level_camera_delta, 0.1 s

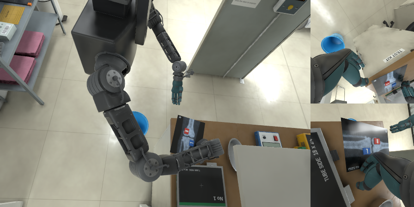R 440 1022 176, 48 81 -33, -34 52 78, 39, tips 14 20 124, 21 73 125, 4 74 125, -12 75 122. L 312 1044 506, 1 9 -100, -3 -100 -9, 39, tips 15 -20 124, 21 -74 126, 4 -74 125, -12 -75 122. Base. Camera 1910, 13 90 42, 99 -15 0

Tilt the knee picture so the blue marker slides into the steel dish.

R475502503500500500502t500500500i501505501m500500500r500500500 L500500500500500500501t500500500i500500500m500500500r500500500 B500500500
